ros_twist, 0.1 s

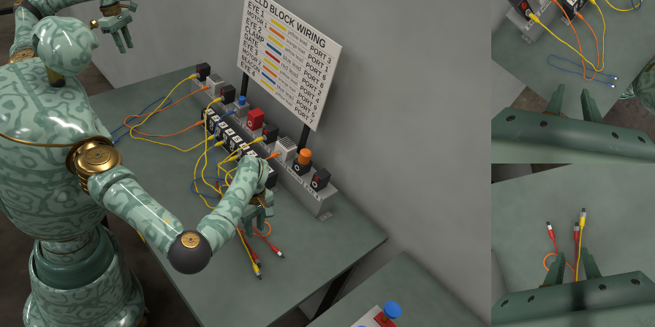R 407 -478 953, 2 -23 -97, -100 -6 -1, 32. L 411 311 1115, 16 -30 -94, -89 -45 -1, 32. Base. Camera -129 -950 1937, 49 50 -71, 79 -60 12

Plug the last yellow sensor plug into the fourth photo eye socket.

right_twist: {linear: {x: -0.075, y: -0.162, z: -0.116}, angular: {x: -0.01, y: 0.01, z: -0.92}}
right_gripper: {position: 0.032}
left_twist: {linear: {x: 0.000, y: 0.000, z: 0.000}, angular: {x: 0.00, y: 0.00, z: 0.00}}
left_gripper: {position: 0.032}
cmd_vel: {linear: {x: 0.000, y: 0.000}, angular: {z: 0.00}}
